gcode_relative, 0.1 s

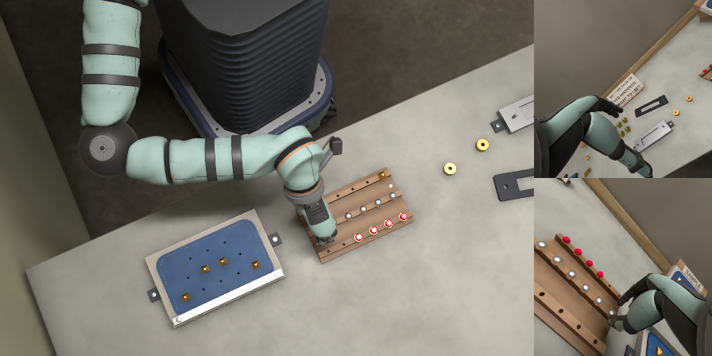R 568 -183 46, -1 -1 -100, 99 -16 0, 10, tips 13 23 105, 13 55 106, 5 36 62. L 494 265 295, 0 0 -100, -100 0 0, 81, tips 13 10 103, 18 -89 104, 3 -90 105. Base. Camera 702 -375 1265, -21 13 -97, 54 84 0

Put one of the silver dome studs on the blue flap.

T1 G91 G1 X-0.2 Y0.0 Z-2.3 A0.0 B0.0 C0.0 S10.5
